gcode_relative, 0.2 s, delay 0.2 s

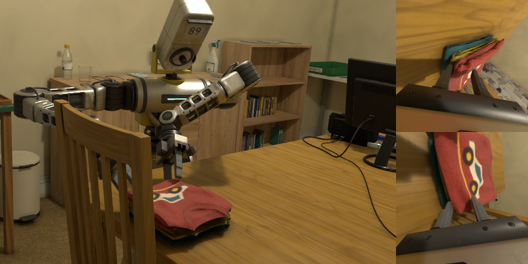R 524 -279 820, 58 46 -67, 64 25 73, 44. L 472 -139 820, 77 -20 -61, 64 25 72, 44. Base. Camera 1672 -626 1302, -88 40 -25, 40 91 8

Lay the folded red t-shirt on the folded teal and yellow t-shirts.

T1 G91 G1 X-9.2 Y-4.1 Z0.9
T2 G91 G1 X-8.6 Y-3.1 Z0.8
